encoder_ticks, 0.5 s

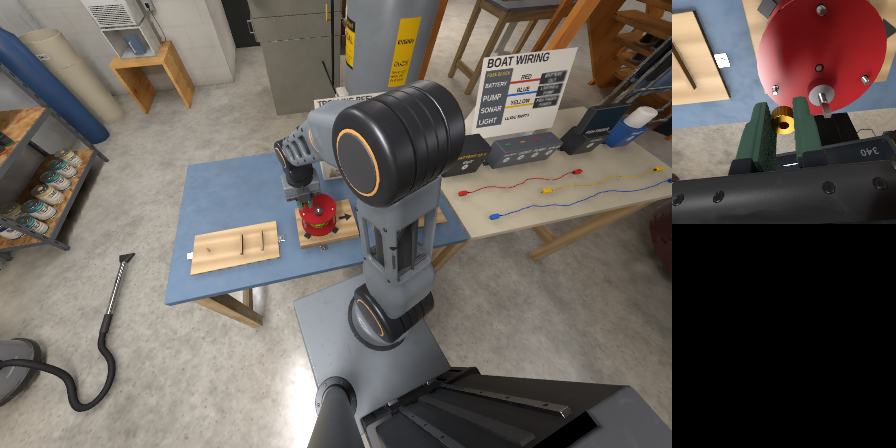R joints -12 11 121 0 48 -162, 421 74 1000, 0 -1 -100, -10 -100 1, 19. Torso joints 522. Base. Head -22 58. Camera 4 141 1536, 49 -20 -85, -37 -93 0
1914,2172,3427,2043,2592,202,19,522,0,0,2048,1798,2708

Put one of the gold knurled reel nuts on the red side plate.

1901,2215,3438,2050,2537,138,0,522,0,0,2048,1798,2708
